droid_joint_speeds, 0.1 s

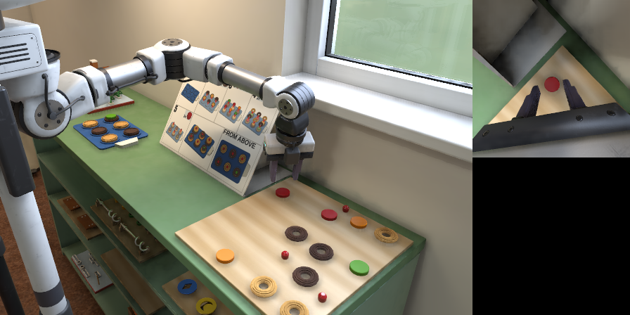R joints -2 97 96 96 94 94 40, 654 -341 66, 18 18 -97, 73 -68 1, 46. Torso joints 619. Camera -80 -787 560, 69 56 -46, 64 -77 0

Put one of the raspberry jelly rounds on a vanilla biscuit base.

[0.02, -0.10, 0.13, -0.02, 0.08, -0.08, -0.01, 0.58, 0.001]
